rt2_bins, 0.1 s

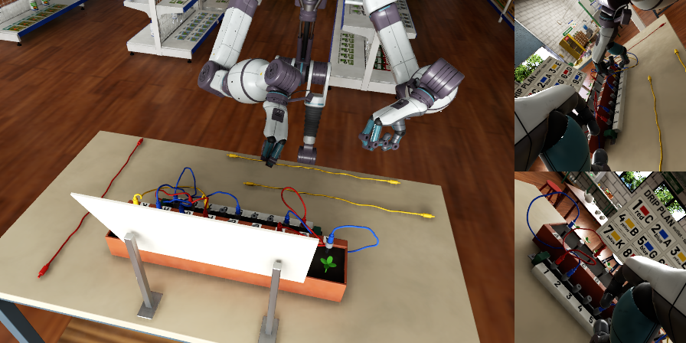R 759 -17 163, 18 -21 -96, 98 17 15, 10, tips 24 37 133, 26 79 135, 8 55 93. L 705 295 221, 28 -4 -96, -48 86 -18, 13, tips 24 -35 133, 26 -82 135, 9 -54 93. Base. Camera 1589 101 861, -74 -13 -66, -21 98 4

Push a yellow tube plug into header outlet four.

0 120 115 119 136 135 119 235 128 128 128 128 128 128 128 128 128 126 126 131 136 118 123 228 128 128 128 128 128 128 128 128 128 128 128 128
